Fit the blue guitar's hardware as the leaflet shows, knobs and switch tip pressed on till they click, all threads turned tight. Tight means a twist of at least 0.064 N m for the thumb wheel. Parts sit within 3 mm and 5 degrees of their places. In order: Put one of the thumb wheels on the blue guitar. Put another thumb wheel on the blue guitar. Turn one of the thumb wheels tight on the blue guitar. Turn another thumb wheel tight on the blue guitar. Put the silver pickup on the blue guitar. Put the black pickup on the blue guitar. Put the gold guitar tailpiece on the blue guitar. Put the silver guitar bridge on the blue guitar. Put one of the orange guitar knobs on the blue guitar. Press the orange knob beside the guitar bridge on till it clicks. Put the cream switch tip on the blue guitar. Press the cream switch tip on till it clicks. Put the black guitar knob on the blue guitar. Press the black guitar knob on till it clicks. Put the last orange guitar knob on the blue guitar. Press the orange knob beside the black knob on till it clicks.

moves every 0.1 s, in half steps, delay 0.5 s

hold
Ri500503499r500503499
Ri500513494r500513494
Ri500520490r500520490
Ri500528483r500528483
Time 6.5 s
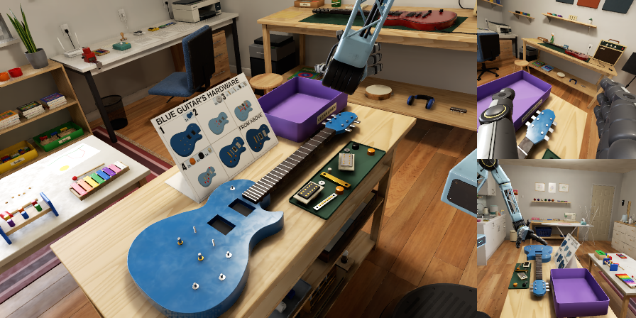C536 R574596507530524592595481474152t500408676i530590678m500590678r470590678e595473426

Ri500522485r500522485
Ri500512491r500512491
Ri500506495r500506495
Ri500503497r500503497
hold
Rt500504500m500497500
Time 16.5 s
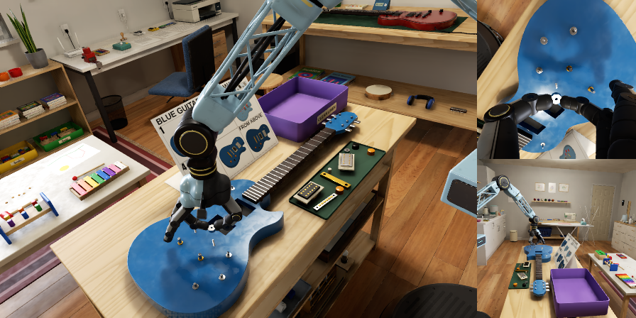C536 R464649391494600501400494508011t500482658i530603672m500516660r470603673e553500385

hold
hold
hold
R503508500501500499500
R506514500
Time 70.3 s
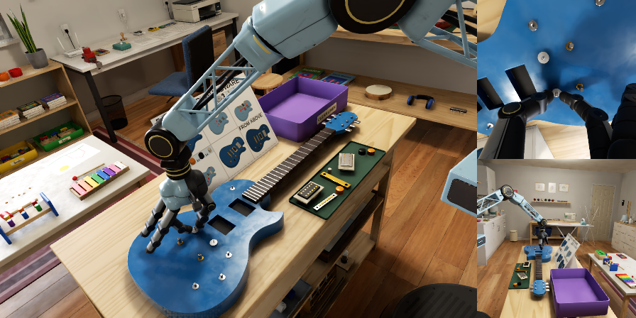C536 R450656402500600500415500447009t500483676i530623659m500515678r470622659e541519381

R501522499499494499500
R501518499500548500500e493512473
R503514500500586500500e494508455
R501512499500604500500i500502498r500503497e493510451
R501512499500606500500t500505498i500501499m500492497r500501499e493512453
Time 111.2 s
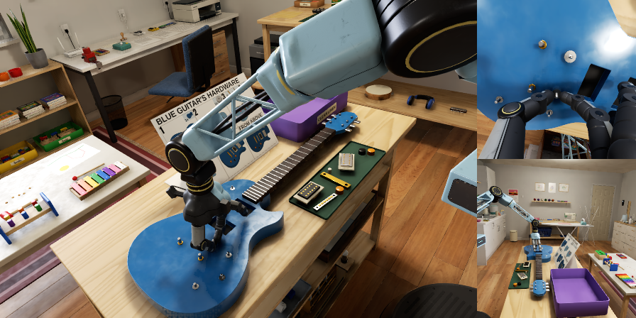C536 R464658390500600499547500589009t500483675i530614666m500516677r470614665e547523345

R503532503501558499500r500501499e496548465
R501532501501526499500i500501499
hold
hold
Rr500501500
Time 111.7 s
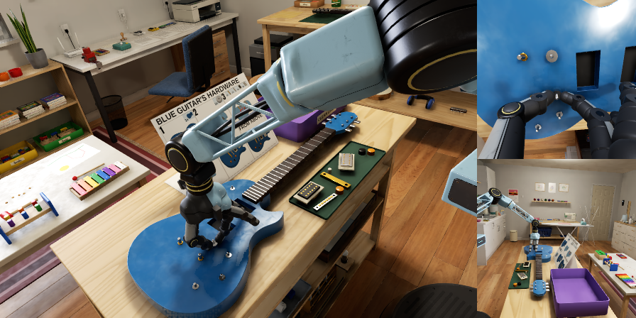C536 R463658390500600499584501555009t500485674i530616664m500517677r470616664e546527340

R501532501501506499500
R501532501500530497500
R501532501500550497500
R500532503501542499500
R500532503501520499500
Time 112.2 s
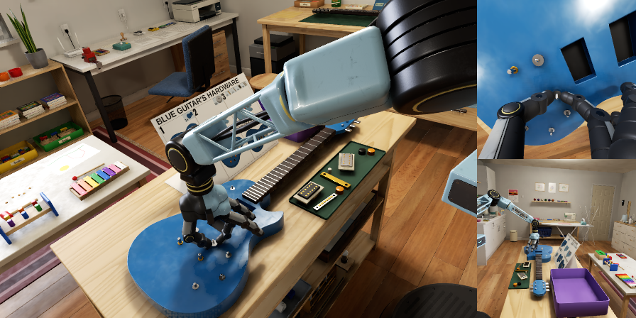C536 R463658390499600500595501532010t500484674i530617663m500517677r470617663e547531336

hold
hold
R503508503t500502500m500496499
R503484503t500499500m500499500e504496493
R500458503m500500499
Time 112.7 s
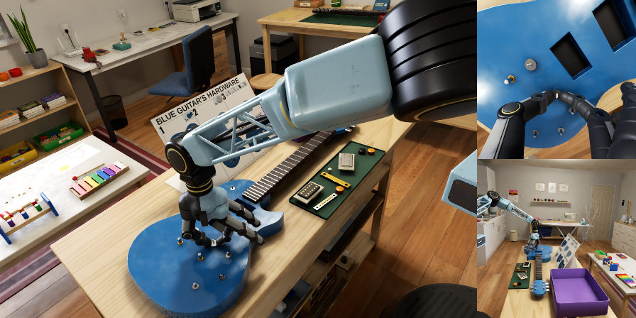C536 R463658390499600500600501509010t500484674i530617663m500517677r470618663e547533334

R501440501m500501500
R500456500t500497501i500504497m500501501r500503497
R500484500t500496501i500505496m500501501r500505496
Ri500506496m500501501r500506495
Rt500497501i500504497
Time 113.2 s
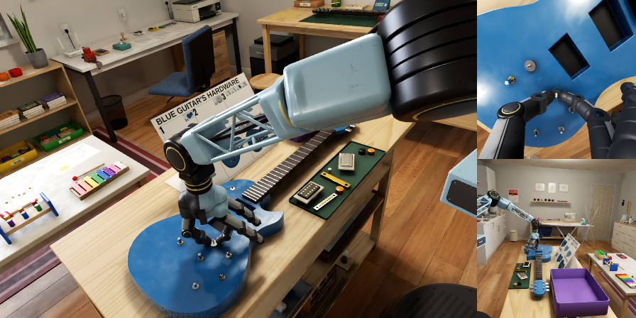C536 R463656390500600500600500508009t500484674i530617663m500516677r470618663e547532334

hold
Ri500501499r500502498
R500502500m500501500
R500502500
hold
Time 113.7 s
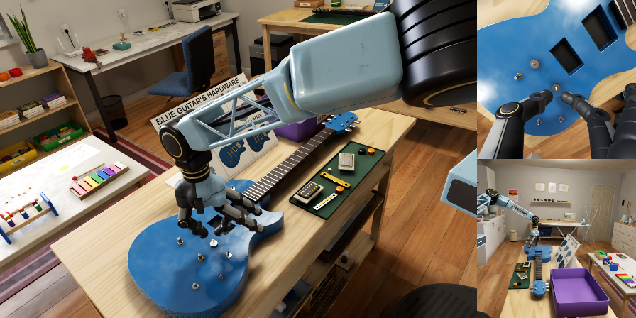C536 R463649390500600500600500507014t500481675i530623658m500518678r470624658e549528333

hold
R500500500
hold
Rt500496502m500503502
Rt500479507m500520506
Rt500458507m500546506
Rt500442501m500561499
Rt500447495m500552494
hold
Rt500480494
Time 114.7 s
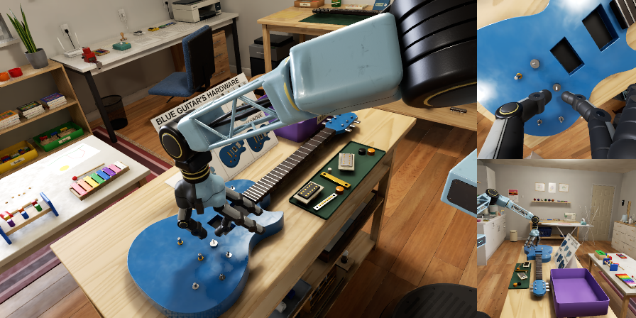C536 R463649390500600500600500507020t500478677i530625657m500521679r470623659e549528333

hold
hold
R520492514
R540484531500502500500
R566484552500504500500e516464507
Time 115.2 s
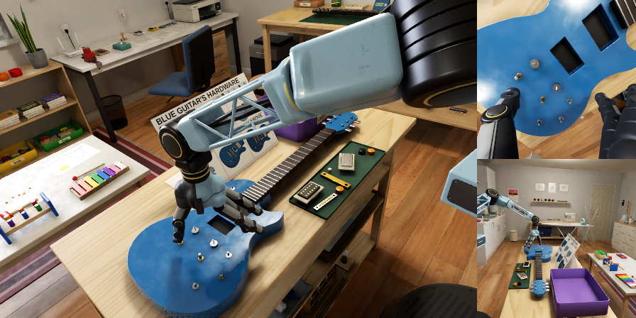C536 R463649390500600500600500507151t500414678i530625657m500589679r470623659e549528333

R586492566499506499500t500502500m500498500r500502498e516462510
R598498575499508499500t500505500m500495500e514460517
R602498582501510499500t500508500m500492500
R605498582501512499500t500510500m500491500
R603500581500512497500t500511500m500490500e507466533
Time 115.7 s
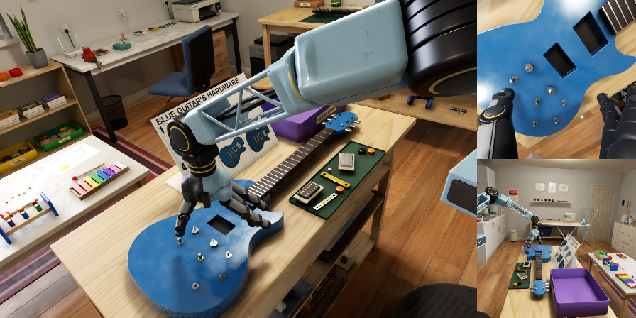C536 R468647394500600500600500507152t500407676i530625657m500590678r470623659e551525334

R605500582500512497500t500509499m500490499e503472534
R605500582501512496500t500507499m500490499e501474538
R605498582501514496500t500506499m500490499e500474542
R603498583500514497500t500506500m500490500e497478548
R603500583500512497500t500507500m500489500e494480554
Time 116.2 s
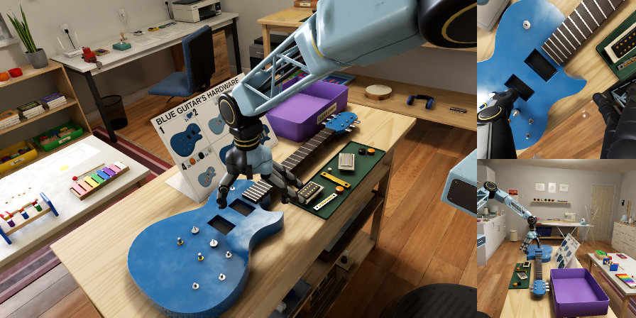C536 R494647414500600500600500498140t500417676i530625657m500580679r470622659e555514339

R603500581500512497500t500508500m500489500e494482559
R603500581501512499500t500509500m500488500e493484561
R603500581501512499500t500509500m500488500e493486566
R605500582500512497500t500509500m500488496e492490574
R605502582500510497500t500509500m500489491e490494578
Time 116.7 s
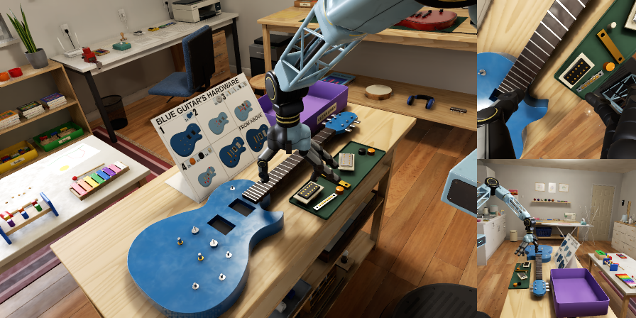C536 R521647435501600499599499487113t500428676i530625657m500564678r470622659e555506351

R603510581500508497500t500509500m500489487e489500585
R599518576500508497500t500509500m500490486e487506589
R582532565t500509499m500490491e484516583
R564540549t500510494m500496496e482524575
R535540527501502499500t500511489m500497499
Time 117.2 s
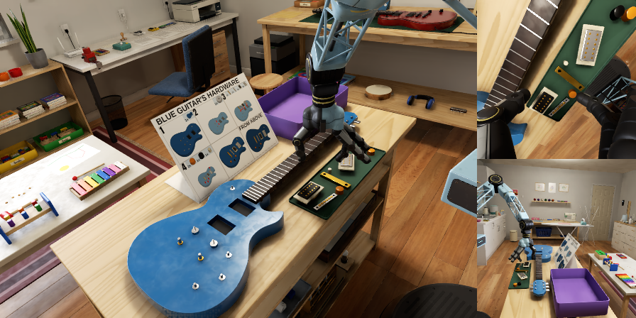C536 R548647456502600499597498477083t500439676i530625657m500545676r470622659e554501368

R513534510t500511485
R501522501t500510487
R500512500t500509494m500496499r500502498
Rt500509501i500495504m500482492r500499500
Rt500496502i500501500m500500499r500503497
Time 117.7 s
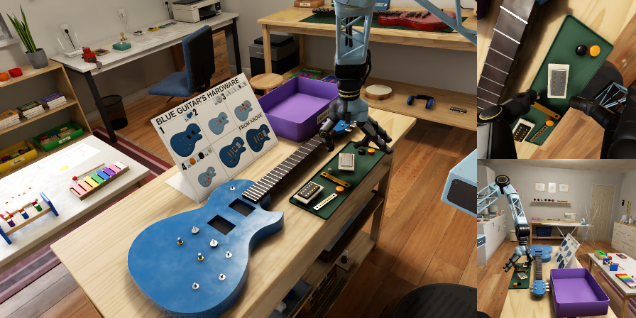C536 R569654472503600498596497473055t500453673i530625657m500532661r470622659e550503391

Rt500498499i500501499m500505502
Rt500499497r500506495
Rt500504498m500503502
Rt500502499m500501500r500504496
Rr500502498
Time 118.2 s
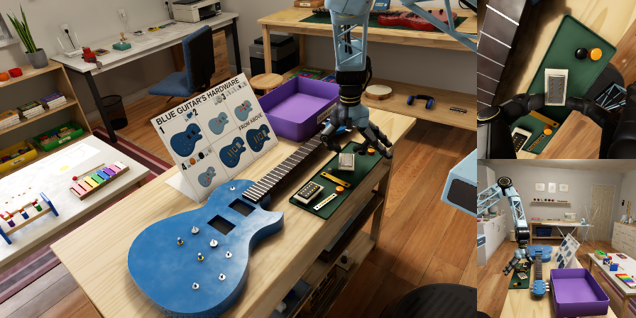C536 R570658473503600499596497472030t500468660i530622659m500521657r470619662e548507395

hold
R501502499r500503497
R503516500
R503530500
R501534501
R500528500e487522513
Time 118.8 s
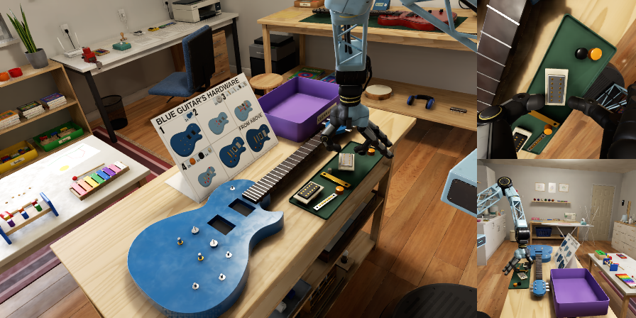C536 R569658473503600499596497472038t500468658i530624657m500530660r470622659e548507395

R500522500e489518508
R500520500e492516508
R500512500
hold
hold
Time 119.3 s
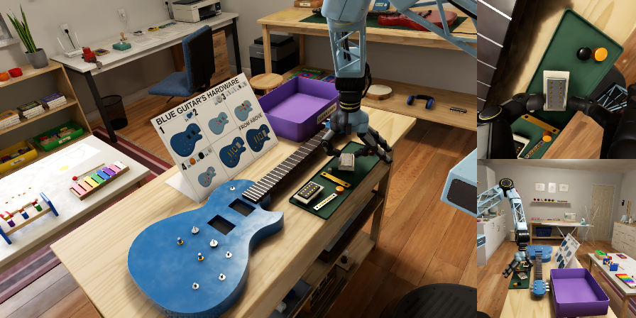C536 R570664473503600499596497472039t500468658i530624657m500530660r470622659e547509398

Rt500504500m500497500r500503497
Rt500505500m500495500
Rt500505500
Rt500504500m500495500r500503497
Rt500498500m500499500
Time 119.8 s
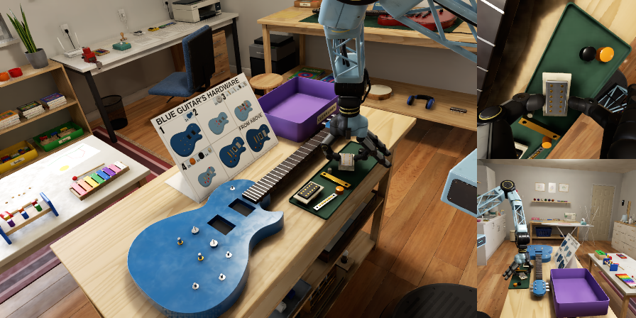C536 R570667473503600499596497472039t500468658i530624657m500530660r470622659e545513399

Rt500500499i500499501m500497499r500502498
Rt500501498i500494505m500495498r500499500
Ri500493506r500497502
Rt500503499i500492506m500495498r500497502
Ri500492506m500494498r500499501
Rt500504499i500492506r500499500
Ri500492505m500493498r500499501
